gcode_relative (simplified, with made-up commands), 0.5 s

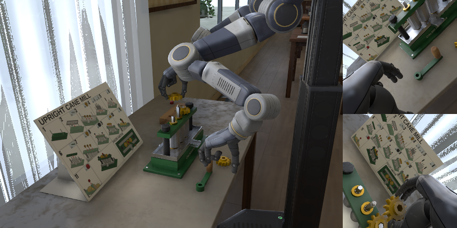R 421 55 232, 0 0 -100, 97 25 0, 46, tips 15 16 124, 24 76 125, 7 76 125, -10 43 56, -22 42 51. L 239 387 132, 1 0 -100, -91 42 0, 70, tips 15 -4 125, 24 -89 125, 6 -89 126, -10 -40 66, -22 -39 60. Base. Camera 241 1200 622, 15 -91 -37, -99 -15 -3

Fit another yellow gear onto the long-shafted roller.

T1 G91 G1 X-11.2 Y12.8 Z8.1 A-0.1 B-0.3 C1.1 S30.7
T2 G91 G1 X0.0 Y0.0 Z0.0 A0.0 B0.0 C0.0 S69.6
